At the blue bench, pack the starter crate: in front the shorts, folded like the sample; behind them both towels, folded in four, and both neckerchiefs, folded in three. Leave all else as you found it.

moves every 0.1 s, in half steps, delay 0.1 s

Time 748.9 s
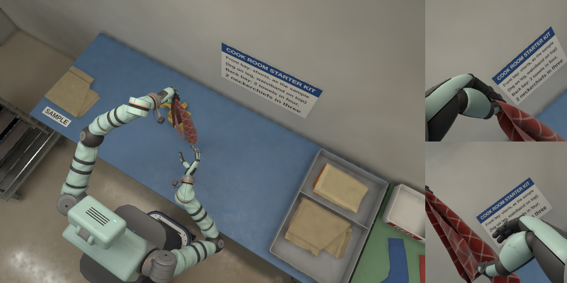C570 R461832360456500590588482544048t513509605i518570605m503570605e492881261 L455780398529594517448530420000t513459603i519455606m503461603e369787360

hold
hold
hold
hold
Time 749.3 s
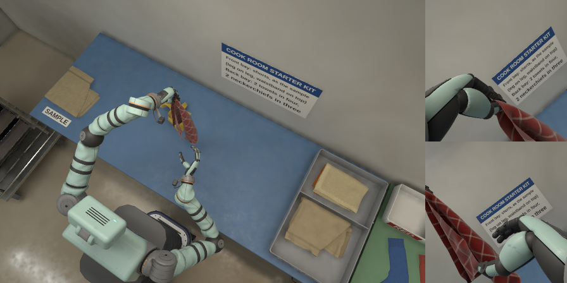C570 R461832360456500590588482544048t513509605i518570605m503570605e492881261 L455780398529594517448530420000t513459603i519455606m503461603e369787360

hold
hold
hold
hold
hold
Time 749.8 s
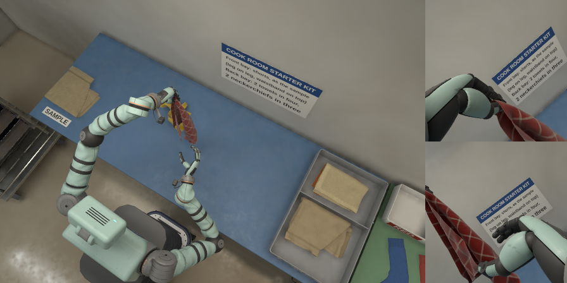C570 R461832360456500590588482544048t513509605i518570605m503570605e492881261 L455780398529594517448530420000t513459603i519455606m503461603e369787360

hold
hold
hold
hold
R497498504498500500500t500505500i500495500m500495500
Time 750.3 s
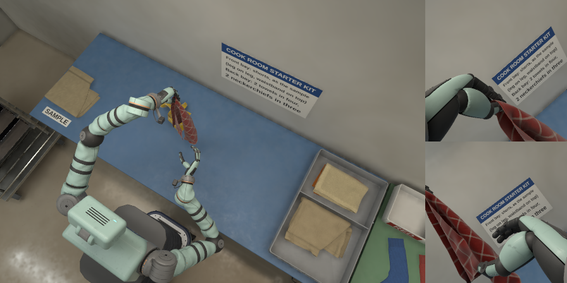C570 R461832360456500590588482544048t513509605i518570605m503570605e492881261 L455780398529594517448530420000t513459603i519455606m503461603e369787360

R495500509496500501500
R492500513492500501500t500505500i500495500m500495500
R489502519490500500500m500499500
R489502520490500500500t501514498i500491499m500495499
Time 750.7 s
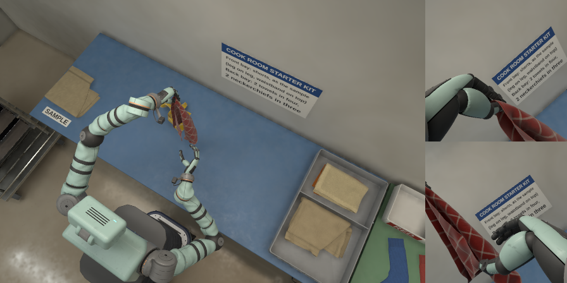C570 R460833363456505589588485545038t513514605i518565605m503565605e491880265 L455780398529594517448530420000t513459603i519455606m503461603e369787360

R489500520490502500500t500503500i500497500m500499500
R489500519490502502500t501513497i500491498m500494499
R487502518490500502500t500494500i500503500m500501500
R487502520492500501500
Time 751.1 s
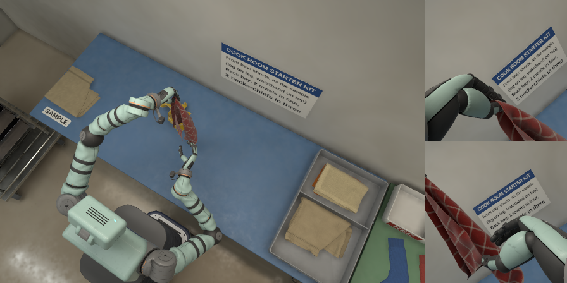C570 R458834367456511589589490545024t513523603i518558605m504561605e489878269 L455780398529594517448530420000t513459603i519455606m503461603e369787360

R487500520494500499500t499492501e497488522
R489500519e497490520
R489500519e493494517
R489500520e491496517
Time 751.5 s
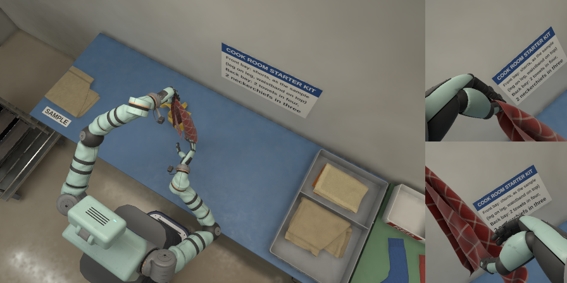C570 R455836373456514589589491545035t513516604i518563605m503563605e487876275 L455780398529594517448530420000t513459603i519455606m503461603e369787360

R487500518e489496517
R487500518e490496515
R487500518e489496517
R490500515e492496513
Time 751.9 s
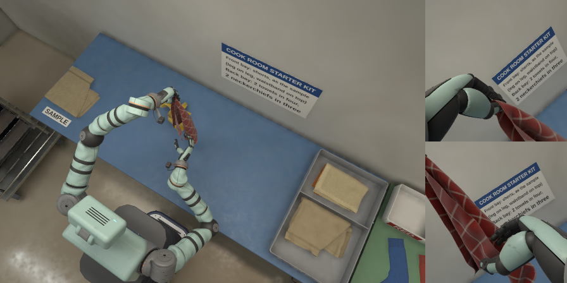C570 R453836377456514589589491545035t513515604i518563605m503563605e486876278 L455780398529594517448530420000t513459603i519455606m503461603e369787360

R494498511
L499496496
hold
hold
hold
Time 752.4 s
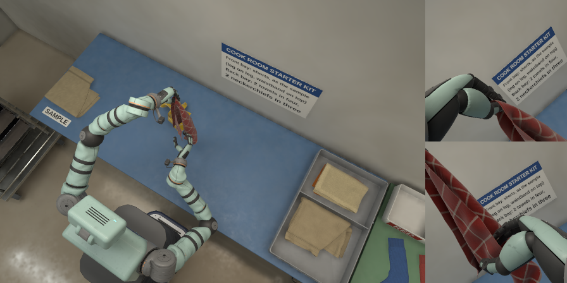C570 R452836379456514589589491545035t513515604i518563605m503563605e484875280 L455780397529594517448530420000t513459603i519455606m503461603e369787360

Rt500503500i500498500m500498500
Rt500505500i500496500m500496500
hold
Rt500504500i500496500m500496500
Rt500504500i500496500m500496500
Ri500496500m500496500
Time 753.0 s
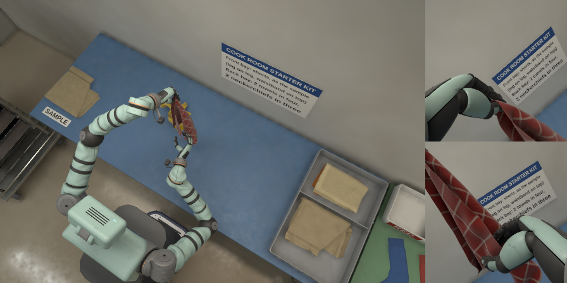C570 R452836379456514589589491545026t513520604i518559605m504560605e484875280 L455780397529594517448530420000t513459603i519455606m503461603e369787360

Rt500503500i500496500m500496500
Rt500504500i500496500m500496500
Ri500496500m500496500
Rt500504500i500496500m500496500
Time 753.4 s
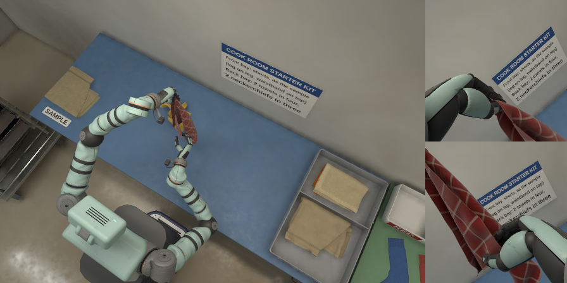C570 R452836379456514589589491545018t513524604i518554605m504555605e484875280 L455780397529594517448530420000t513459603i519455606m503461603e369787360

Rt500504500i500496500m500496500
Rt500504500i500496500m500496500
Rt500504500i500495500m500496500
Rt500504500i500495500m500496500
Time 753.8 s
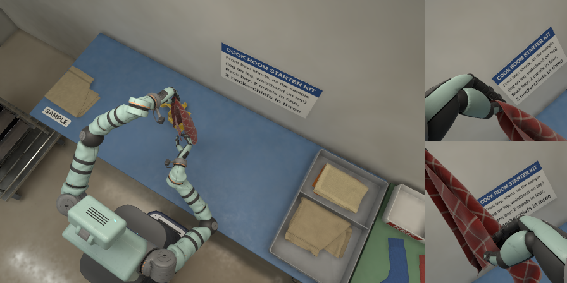C570 R452836379456514589589491545009t513528604i518549605m504550605e484875280 L455780397529594517448530420000t513459603i519455606m503461603e369787360

Rt500504500i500495500m500496500
Rt500504500i500495500m500496500
Rt500504500i500495499m500495500
Rt500505500i500494498m500495500
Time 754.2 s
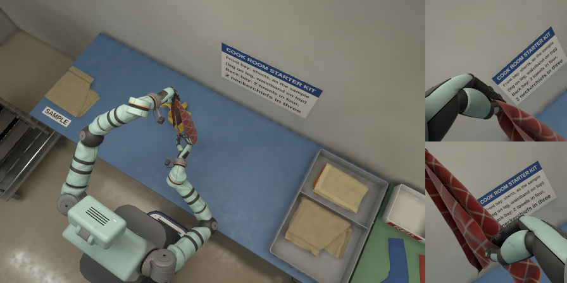C570 R452836379456514589589491545000t513532605i518544606m504545605e484875280 L455780397529594517448530420000t513459603i519455606m503461603e369787360

Rt500506500m500495500
Ri500496499
Rt501517493i498490496m500495497
Rt503530485i497480491m501490494
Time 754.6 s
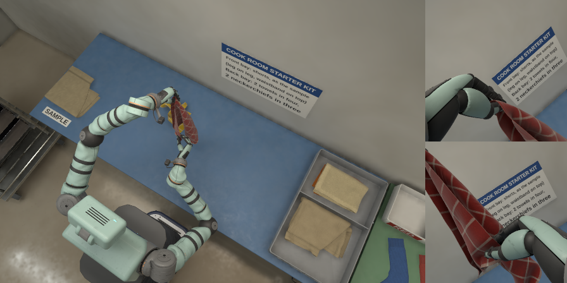C570 R452836379456514589589491545000t513532606i518543606m503541606e484875280 L455780397529594517448530420000t513459603i519455606m503461603e369787360

Rt505539476i496474485m501487491
Rt506538477m502488492
Rm502488493
R500496498t505536478
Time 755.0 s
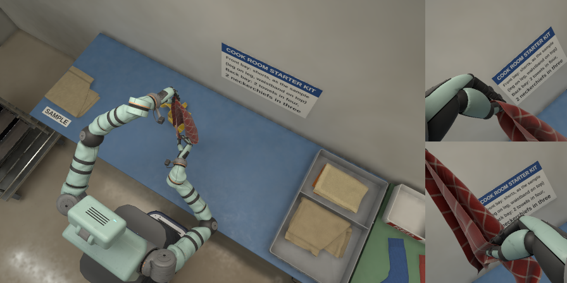C570 R452836379456514589589491545000t513535605i518542605m503540605e484875280 L455780397529594517448530420000t513459603i519455606m503461603e369787360

hold
hold
R500498498
hold
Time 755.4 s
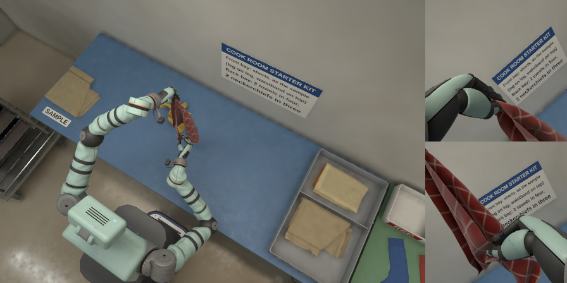C570 R452836379456514589589491545000t513536605i519542605m503539604e484875280 L455780397529594517448530420000t513459603i519455606m503461603e369787360

hold
hold
R500496498
hold
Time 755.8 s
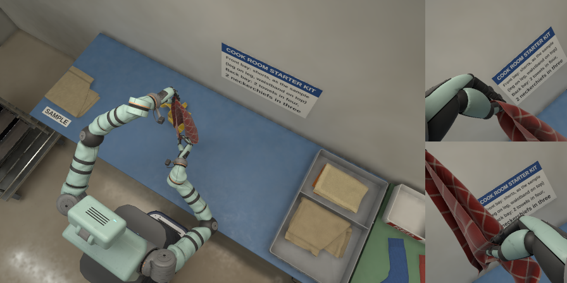C570 R453836379456514589589491545000t513536605i519542605m503539604e484875280 L455780397529594517448530420000t513459603i519455606m503461603e369787360

hold
hold
hold
hold
hold
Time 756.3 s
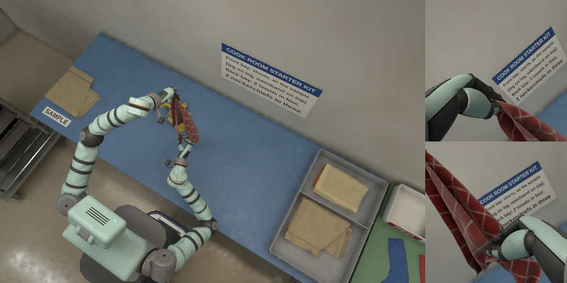C570 R453836379456514589589491545000t513536605i519542605m503538604e485875280 L455780397529594517448530420000t513459603i519455606m503461603e369787360

hold
hold
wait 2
R504494490496498497500 L492502499
R509492483491498495500 L488506500500500502500
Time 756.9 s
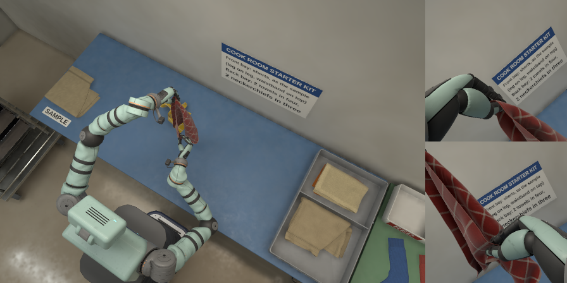C570 R453836379456514589589491545000t513536605i519542605m503538604e485875280 L455780397529594517448530420000t513459603i519455606m503461603e369787360

R512490476485496492500 L482512501
R515488470481494489500 L477516504500500502500
R517486468478492486500e542460488 L475518504
R519486469478492486500e542456488 L475518504500502502500
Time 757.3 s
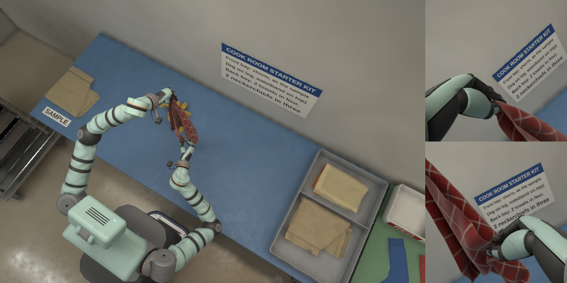C570 R456835375455526585587490549000t513536605i519542606m503538604e490871278 L451783398528595517447530420000t513459603i519455606m503461603e365789363

R517484470478492486500 L477518503499502504500
R516484474478492486500m501491494 L477518503
R516484478480494487500 L477518503500500502500
R515484480480494487500 L478518501500500502500
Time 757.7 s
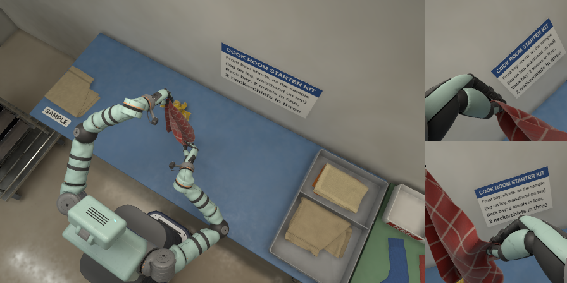C570 R460833368454544577583490556000t514537604i519543606m503538604e498862276 L446787400526595517446529421000t513459603i519455606m503461603e359792366

R513482482478492486500 L480516501499500504500
R512482486480492485500 L482516499499502504500
R512484488482492483500 L482518499
R512484488485492479500 L482516499499500504500
